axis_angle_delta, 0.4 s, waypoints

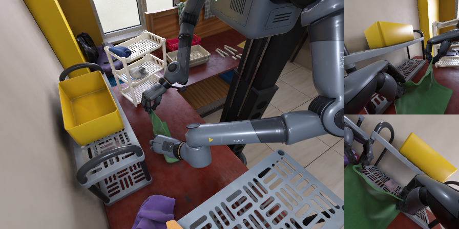R 438 -27 149, 33 10 -94, 91 22 35, 0, tips 16 36 125, 24 50 125, 6 50 126, -13 48 121. L 438 154 138, 3 -55 -84, -86 41 -30, 1, tips 16 -42 122, 25 -58 125, 6 -59 125, -13 -53 121. Base. Camera 500 534 743, -19 -63 -75, -94 33 -3

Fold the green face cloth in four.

right position: 2.4 -0.1 -2.2; rotation: -0.06 -0.99 0.11 4.2; gripper: 0.0; thumb: 0.2 1.8 -0.6; index: -0.1 -1.0 -0.4; middle: 0.0 -0.7 -0.4; ring: -0.1 0.0 0.0
left position: 2.4 0.0 -2.2; rotation: 0.15 -0.99 -0.01 5.1; gripper: 0.0; thumb: 0.2 -1.0 -0.4; index: -0.1 0.8 -0.3; middle: 0.0 0.5 -0.2; ring: 0.0 -0.1 0.0
base: 0.0 0.0 0.0
